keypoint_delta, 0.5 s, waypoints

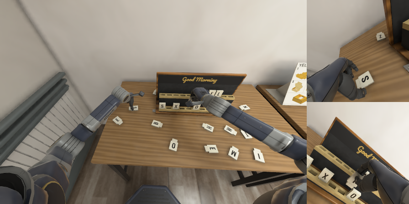R 243 475 473, 1 92 39, -1 -39 92, 4, tips 17 52 119, 20 70 126, 3 70 125, -10 40 66, -21 39 60. L -147 575 519, 7 100 1, 11 0 -99, 38, tips 15 -10 124, 15 -83 125, 6 -44 74, -10 -40 66, -22 -39 60. Base. Camera 1418, 0 72 69, 100 0 0

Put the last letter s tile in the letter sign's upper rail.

R499549502500498505500502497t501514492i500487497m500495499l500500499 L500521500501500495500500504t500501500i500500500m500500499r500500499l500500499 B500500500
